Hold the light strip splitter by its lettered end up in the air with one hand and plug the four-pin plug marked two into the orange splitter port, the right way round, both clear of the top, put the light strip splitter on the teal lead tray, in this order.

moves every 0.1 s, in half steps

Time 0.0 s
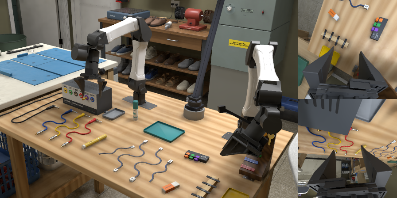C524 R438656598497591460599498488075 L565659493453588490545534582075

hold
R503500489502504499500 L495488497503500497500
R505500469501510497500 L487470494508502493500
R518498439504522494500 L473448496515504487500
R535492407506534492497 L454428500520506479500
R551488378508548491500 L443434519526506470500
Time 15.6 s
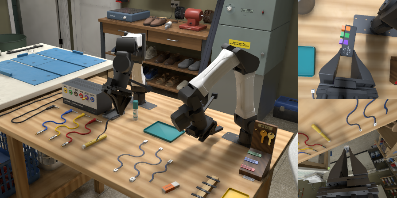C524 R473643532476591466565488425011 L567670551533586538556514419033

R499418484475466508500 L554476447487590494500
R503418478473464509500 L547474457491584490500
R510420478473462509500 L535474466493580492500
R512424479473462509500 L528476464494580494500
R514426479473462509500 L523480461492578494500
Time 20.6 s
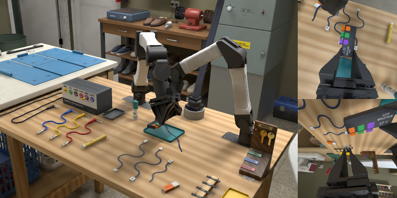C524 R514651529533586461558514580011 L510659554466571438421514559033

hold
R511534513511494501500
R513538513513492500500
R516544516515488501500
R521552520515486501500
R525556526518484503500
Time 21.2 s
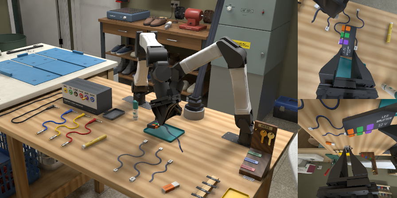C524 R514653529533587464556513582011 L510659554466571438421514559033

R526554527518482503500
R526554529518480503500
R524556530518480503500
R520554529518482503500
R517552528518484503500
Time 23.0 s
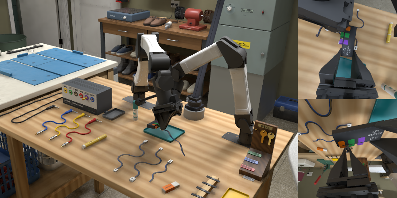C524 R515659534535590472549508587011 L510659554466571438421514559033

hold
hold
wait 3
R499484498495498497500 L494492502495498504500
R499486498493494498500 L499492498497496503500
L501492497497494503500
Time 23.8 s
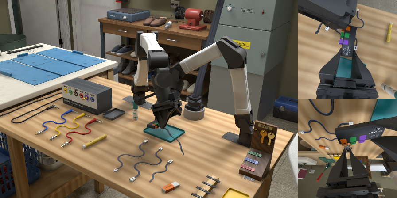C524 R515658533535589470550509586011 L510659554466571438421514559033

hold
hold
R499484498493496498500 L498492501
hold
hold
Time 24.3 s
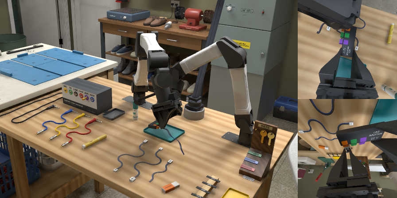C524 R515658533535589470548510587011 L511659554467571437420514558033

hold
hold
hold
L494494502
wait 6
R494486502496498499500 L497492499494498502500
R492488507498500501500 L501492496494496500500
R487492511501500502500 L503492491
R482494514501502504500 L505492488491494499500
R476496518504504505500 L508492485
R469500523507504508500 L511490482489494497500
R457506535514508512500 L519488475486490496500
R440512549520510517500 L529486465483488493500
R426518564528514522500 L538484456478484490500
R412524579536516526500 L549480444475482487500
R398526594542518533500 L559476435470478485500
R386530608548520537500 L568474425467476481500
R372532624556524543500 L578470418463472478500
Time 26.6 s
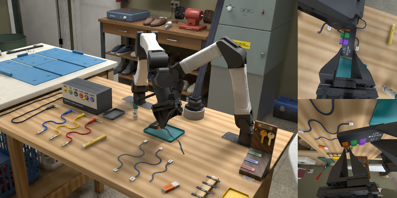C524 R514658534534590471549510587011 L512659553469571436418515556033

R358532639562526547500 L586466409458470476500
R346534653570528553500 L594462400456468474500
R335534667575528558500 L602458393453466471500
R336534669577528557500 L600458394
L600458394
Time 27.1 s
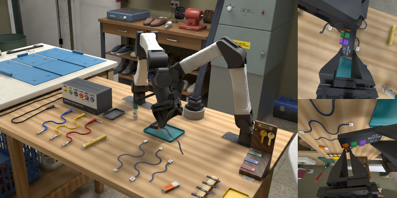C524 R513659534533590471549510587011 L513659552470570436418515555033

hold
L601458396453468471500
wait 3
R352532653569526551500 L591462405455470472500
R366530638563524545500 L581468413460472475500
R380528623555522539500 L571472422463476478500
R394526606547520535500 L562476432467478481500
R408524591541516529500 L550478442472482484500
R422520576533514525500 L541482451475486487500
R436516561525512519500 L531484460478488490500
R450510546519508515500 L522488470482492491500
R464504533511506509500 L512490479486496494500
R480498517506502504500 L501492489489498497500
R495490504497500499500 L492494501494502500500
R510482492492496494500 L482496510497506503500
R525474481486492490500 L471496522500510506500
R537464471479490486500 L464496531502514508500
R538464469479490486500 L463496529
R532464471 L464496526502512508500
R517474480485494492500 L474496517499508504500
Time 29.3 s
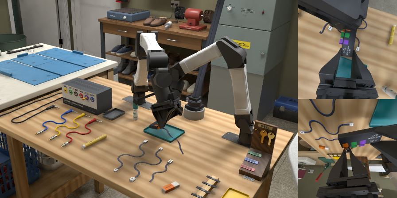C524 R515658534535589471548510587011 L512659553469571437418514556033

R501482491492498496500 L483494507497504503500
R498484494 L487494504
hold
R500484494492498496500
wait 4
R504484494493498498517 L489498504496502501500
R503486497 L491502505
L493502504
R502482499495498497500
R499468503
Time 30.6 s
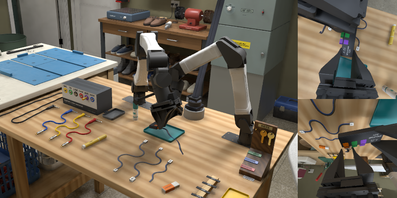C524 R515658533535589470548510587028 L512659553469571437419514556033

R496452506
R490452501501498497500
R483450493506498498500
R472438478
R457440472508500499500 L495504504498502501500
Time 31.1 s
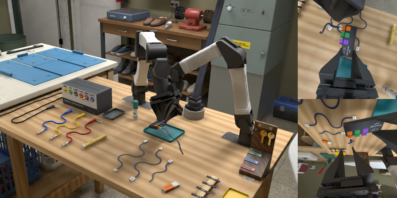C524 R513648530536587466549513586028 L512659553469571437419514556033

R441454486510508499500 L506518511503496497500
R427462507510518497500 L519534519508490493500
R407474530513530496500 L523544526516482491500
R392482541513540496500 L524550530522476491500
R383478540511550494500 L517542528527468493500
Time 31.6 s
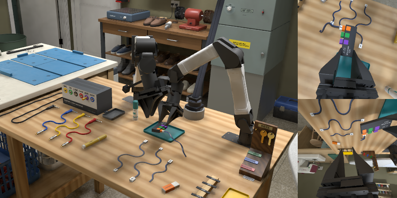C524 R500644528532588466558510581028 L514663555474574438416515553033

R378474546509558495500 L507530523529462499500
R379466550508560498500 L501520523530460501500
R384464552506562498500 L499516523530458503500
R391466552504564501500 L499512528532456502500
R396470557506566500500 L499508528532454502500
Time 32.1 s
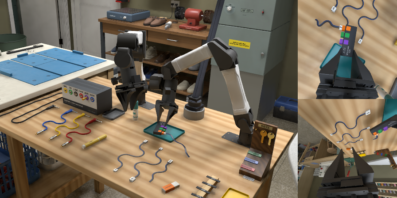C524 R480641536523590462580504560028 L513665560483583446408506539033

R403476559504566501500 L500504532534452502500
R410478561504566501500 L503502535534450502500
R417480563504566501500 L507500542536448501500
R424482565503566501500 L513500546536446501500
R431482565503566501500 L519498557535446499500
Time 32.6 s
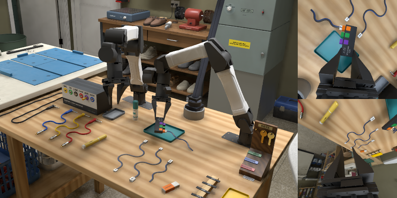C524 R466640547511592462595501530028 L511664566490591460401496517033

R436486569503566501500 L523496566535448497500
R441488570503568501500 L530500572532450494500
R446492572501568502500 L535504575529452493500
R450494573501568502500 L542512572524458490500
R454496572501566502500 L548522571519466488500
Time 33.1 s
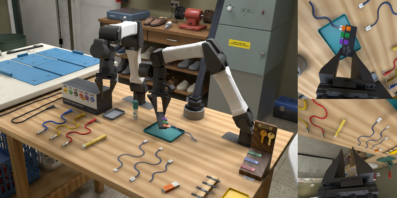C524 R458640559499593464600500498028 L513663576496596474400494493033

R458496564499560503500 L548534558511474488500
R460496553499552503500 L543540547506482487500
R470496537497540503500 L531536532
hold
hold
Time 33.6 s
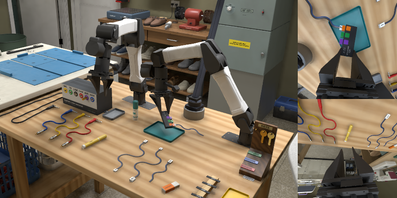C524 R453640567491594467597501475028 L518666583502598478401498485033

hold
hold
hold
hold
L501528496494504496508
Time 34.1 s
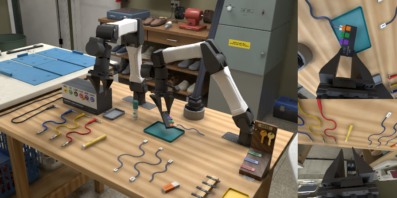C524 R453640566490594467596500473028 L518666583502598478401499484033

L494536487492510496500
L488550481490518495500
L482562478488526495508
L478566478489526497500
L479566481489524497500
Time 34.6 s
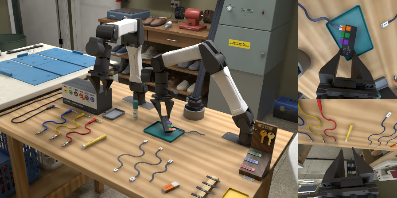C524 R453640566490594467596500473028 L517672581502597475400500491033

L481560485
L482554489
L485556492
L488560495498504501508
L491564497
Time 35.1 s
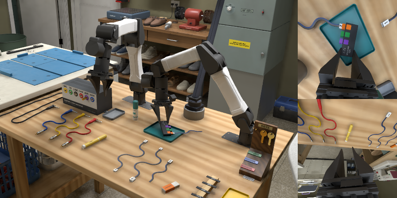C524 R453640566490594467596500473028 L516677579501596472400500497034

L491562497
L491556499
L491550499
hold
hold
L498530494499500496520
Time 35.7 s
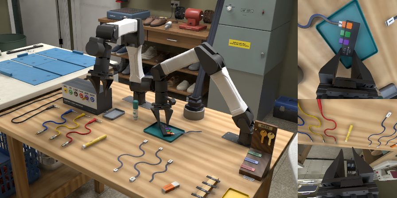C524 R453640566490594467596500473028 L516680580500596472400499497034

L502522493
L503520491498500494500
L506508492
L502478493501500497500
L500448494503500501500
L501428496503500503500
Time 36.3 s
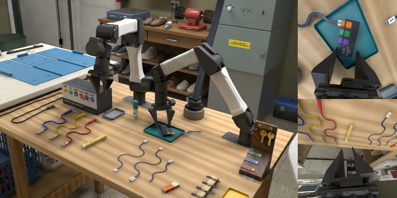C524 R453640566490594467596500473028 L516681579501596472400500497054

L499412496
L495398497507494508500
L496390493507488508500
L501388477509476510500
L507392458510464511500
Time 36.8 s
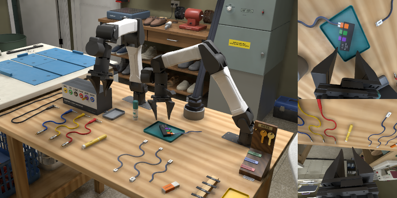C524 R453640566490594467596500473028 L515669579499596473400497495054

L513406443513452513500
L518424433514446517500
L520440432514442518500
L519454435515440520500
L521466436515440520500
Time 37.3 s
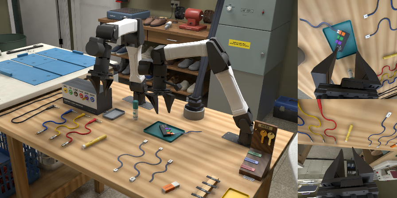C524 R453640567490594467596500473028 L515658569497598478405490470054

L526476437516440518500
L525484439517440520500
L521486443518440522500
L521488447516440524500
L519490450516440524500
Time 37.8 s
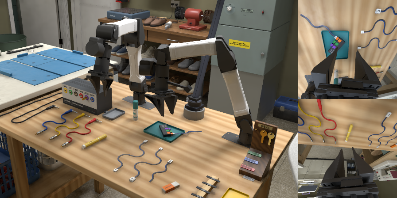C524 R453640567490594467596500473028 L519656557495598483420486442054

L520492451516440524500
L521494453516440524500
L521496453516440524500
L521496455514440525500
L520494458515440527500
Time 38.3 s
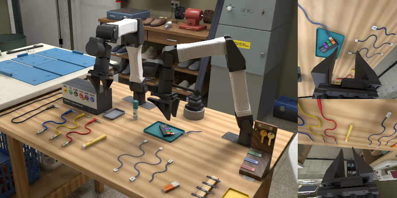C524 R453640567490594467596500473028 L523655548490599487443483420054

L521492460515440527500
L519490462515440527500
L519488462515442527500
L519486467514448523500
L515488474513454521500
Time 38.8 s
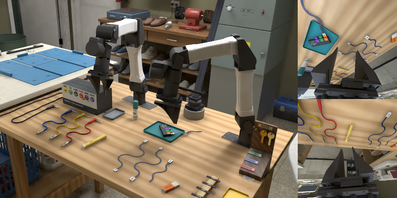C524 R453640567490594467596500473028 L527654540483598488471484406054

L510490486
hold
L503496501
hold
hold
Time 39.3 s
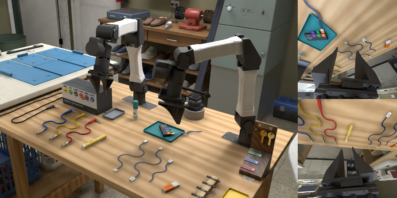C524 R453640567490594467596500473028 L529654538480597489484486402054

hold
hold
hold
hold
hold
